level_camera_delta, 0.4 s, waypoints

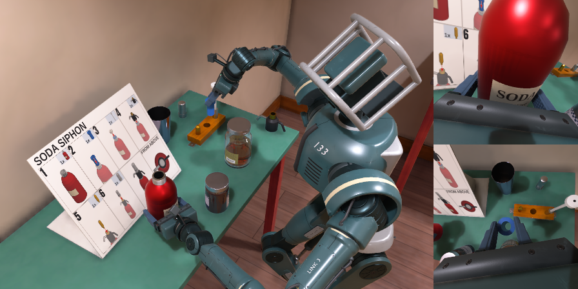R -22 836 1180, -52 84 14, 25 -1 97, 34. L -172 985 822, -61 18 78, 79 0 61, 93. Base. Camera 1914, 0 66 75, 100 0 0

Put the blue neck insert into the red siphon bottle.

R500464402500471500492 L532536557501516500483 B500500500
